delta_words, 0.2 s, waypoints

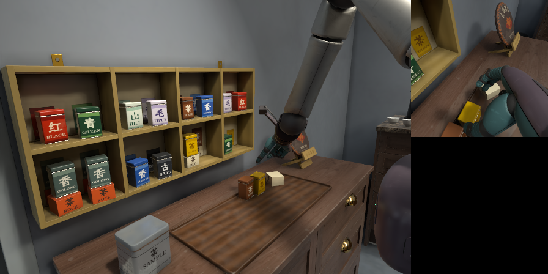R 207 284 874, -48 81 35, 59 0 81, 68, tips 15 5 124, 24 88 126, 7 88 125, -10 40 66, -21 39 59. Base. Camera 1241, -1 22 97, 100 4 0

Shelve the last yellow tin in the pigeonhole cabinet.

R right 3 down 40 away 5 ccw 1 open 1t500500500i500500500m500500500r500500500l500500500 B500500500
